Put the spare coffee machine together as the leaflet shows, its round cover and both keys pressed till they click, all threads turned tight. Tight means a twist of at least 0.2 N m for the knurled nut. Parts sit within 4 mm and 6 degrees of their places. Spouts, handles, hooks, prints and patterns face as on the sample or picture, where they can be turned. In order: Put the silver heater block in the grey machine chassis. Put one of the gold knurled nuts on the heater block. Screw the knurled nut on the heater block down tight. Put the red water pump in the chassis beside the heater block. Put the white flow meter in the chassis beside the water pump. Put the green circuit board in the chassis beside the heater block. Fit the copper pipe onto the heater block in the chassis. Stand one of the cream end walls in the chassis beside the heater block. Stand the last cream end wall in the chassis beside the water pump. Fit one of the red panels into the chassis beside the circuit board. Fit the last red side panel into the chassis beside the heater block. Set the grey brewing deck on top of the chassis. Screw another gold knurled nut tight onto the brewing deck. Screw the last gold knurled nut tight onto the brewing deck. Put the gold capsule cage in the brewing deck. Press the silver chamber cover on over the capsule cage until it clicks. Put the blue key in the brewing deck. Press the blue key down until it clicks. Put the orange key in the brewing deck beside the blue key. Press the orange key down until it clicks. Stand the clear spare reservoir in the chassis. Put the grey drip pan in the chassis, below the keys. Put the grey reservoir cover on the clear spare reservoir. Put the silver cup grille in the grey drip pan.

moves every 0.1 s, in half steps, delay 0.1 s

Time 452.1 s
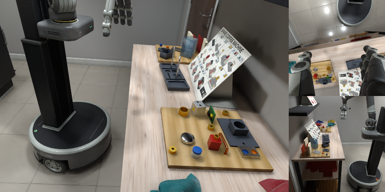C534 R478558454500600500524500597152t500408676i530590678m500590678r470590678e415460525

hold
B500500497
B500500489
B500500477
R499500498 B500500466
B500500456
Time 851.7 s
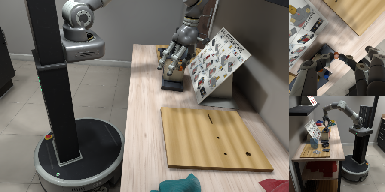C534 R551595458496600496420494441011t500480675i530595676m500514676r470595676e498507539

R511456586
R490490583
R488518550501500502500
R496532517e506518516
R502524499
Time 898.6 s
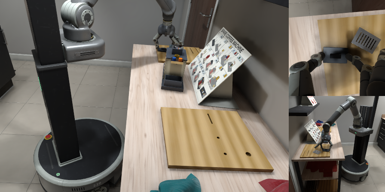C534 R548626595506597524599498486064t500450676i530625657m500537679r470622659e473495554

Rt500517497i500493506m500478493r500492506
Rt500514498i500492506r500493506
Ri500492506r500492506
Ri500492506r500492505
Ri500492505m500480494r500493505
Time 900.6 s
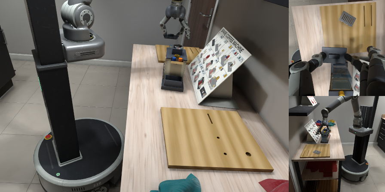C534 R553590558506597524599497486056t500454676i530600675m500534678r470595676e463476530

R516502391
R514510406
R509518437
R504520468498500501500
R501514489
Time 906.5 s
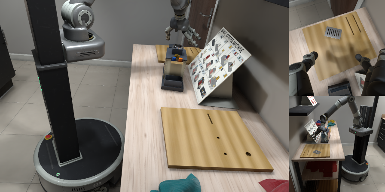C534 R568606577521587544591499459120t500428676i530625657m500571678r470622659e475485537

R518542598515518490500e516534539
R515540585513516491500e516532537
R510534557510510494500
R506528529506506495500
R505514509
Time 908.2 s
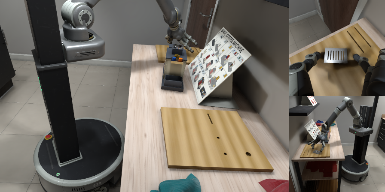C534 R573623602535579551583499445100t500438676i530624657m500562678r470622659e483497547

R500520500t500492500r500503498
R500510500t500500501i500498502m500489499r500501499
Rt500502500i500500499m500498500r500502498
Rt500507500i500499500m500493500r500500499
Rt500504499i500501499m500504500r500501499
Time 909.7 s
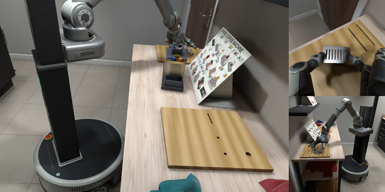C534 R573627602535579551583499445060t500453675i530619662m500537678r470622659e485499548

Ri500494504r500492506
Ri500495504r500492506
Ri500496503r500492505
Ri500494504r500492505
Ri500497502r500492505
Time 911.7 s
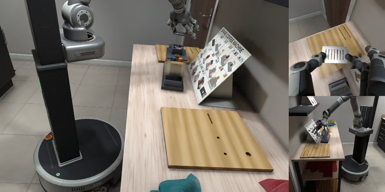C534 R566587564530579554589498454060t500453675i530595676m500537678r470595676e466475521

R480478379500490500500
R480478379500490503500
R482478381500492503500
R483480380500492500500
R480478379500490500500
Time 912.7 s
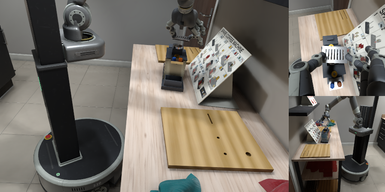C534 R556575498520579559595499470060t500453675i530595676m500537678r470595677e467472500

R482478381500490500500
R482478381501492502500
R482480381501492502500e540526455
R481482384500490500500
R481492387500490500500
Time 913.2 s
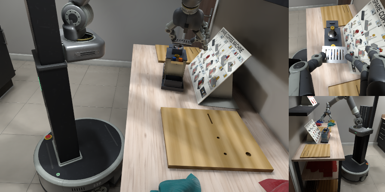C534 R550569464515578560598499478060t500453675i530595676m500537678r470595677e476477488

R482510397500490500500
R492552454
R502590517500496500500
R507602557
R509600569
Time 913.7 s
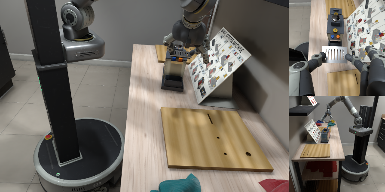C534 R547578447510578562599499486060t500453675i530595676m500537678r470595677e485486477

R508600570e533516535
R509596569
R510590563
R506578556
R503556540
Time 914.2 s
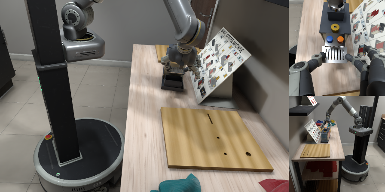C534 R550606466509578562599499486060t500453675i530595676m500537678r470595677e494491484

R504534526
R502516511
hold
hold
hold
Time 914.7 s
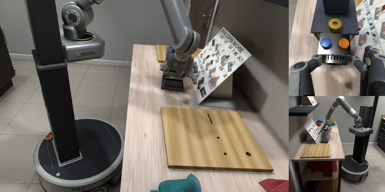C534 R550615472510578561599499486060t500453675i530595676m500537678r470595677e498494486

hold
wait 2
R497502500508500503500
R497506500515500508500
R500508497511500506500
R500508500
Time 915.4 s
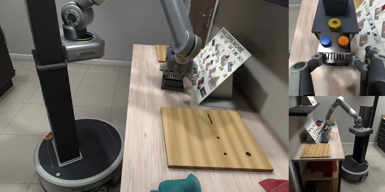C534 R550616472507575566599503486060t500453675i530595676m500537678r470595677e499496483

hold
R500502500
R505502493
R506500492
R505500496
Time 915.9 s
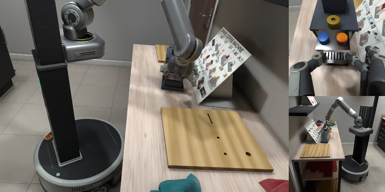C534 R551617471507574567599504486060t500453675i530595676m500537678r470595677e501498482

R502500499499500498500
R498502501495500497500
R497502503492500497500
R498504504490500495500
R498506504492500497500
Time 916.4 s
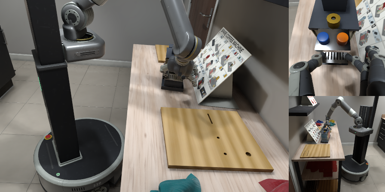C534 R551618471508577563599501486060t500453675i530595676m500537678r470595677e500497483

R498504504496500498500
hold
hold
R500500500
hold
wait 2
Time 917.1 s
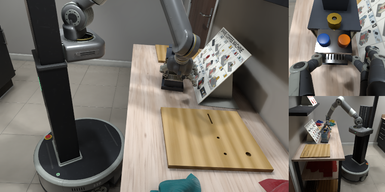C534 R551618472509578561599499486060t500453675i530595676m500537678r470595677e499496485

hold
Rt500510499i500505498m500486497r500505497
Rt500503500i500518490m500499499r500516491
Rt500497500i500522487m500510500r500523486
Rt500496500i500525483m500512500r500517489
Rt500495501i500516488m500512501r500515489
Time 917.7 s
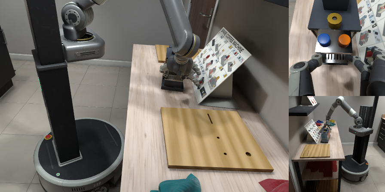C534 R550618472510578561599499486064t500453675i530612667m500540677r470612667e499496485

Rm500506501r500510492
Rt500498500
Rr500504497
R499494496
R498488491
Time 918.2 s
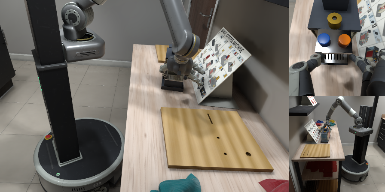C534 R550618472510578561599499486077t500449676i530624657m500549678r470625657e499496485

R498490491
hold
hold
R499484493t500497500m500502499
R497466481t500489500m500511499
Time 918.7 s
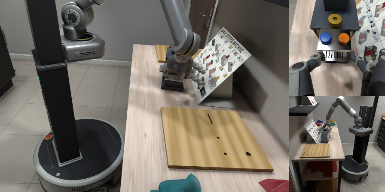C534 R550616470510578561599499486077t500449676i530625657m500549678r470625657e498495484

R497440469t500483500m500516500
R494420460t500486500m500514500
R495410457t500491500
R494412463
R496432474
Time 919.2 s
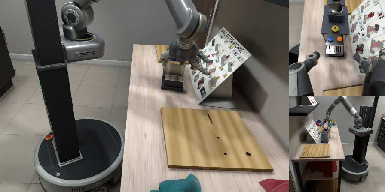C534 R549596460510579561599499485108t500434676i530625657m500565678r470625657e490488482

R500456487
R502480496
hold
hold
hold
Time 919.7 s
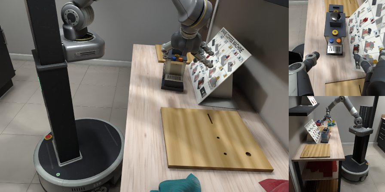C534 R549588457510578561599499486109t500433676i530625657m500565678r470625657e486485481

hold
hold
hold
hold
hold
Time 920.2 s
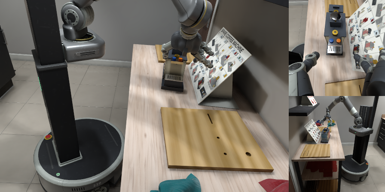C534 R549588458510578561599499486109t500433676i530625657m500565678r470625657e486485481

hold
hold
hold
hold
hold
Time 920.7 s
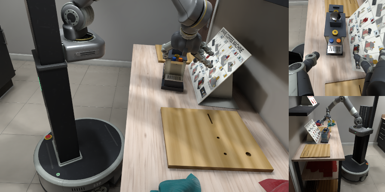C534 R549588458510578561599499486109t500433676i530625657m500565678r470625657e486485481

done
